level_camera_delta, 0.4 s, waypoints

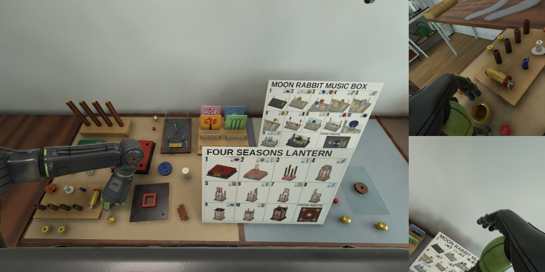R 290 111 434, 0 100 -1, 0 1 100, 96, tips 15 -12 123, 21 106 124, 4 106 125, -13 107 122, -28 104 102. L -319 655 195, -20 98 9, 42 0 91, 56, tips 15 -11 124, 24 -82 125, 6 -82 125, -10 -40 66, -21 -39 60. Base. Head 0 55. Camera 682, 0 82 57, 100 0 0

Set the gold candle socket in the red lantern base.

R500499499500499499500t500500500i500500500m500500500r500500500 L500504500500500500492t500495500i500505500m500504500r500500500l500500501 B500500500 E499499
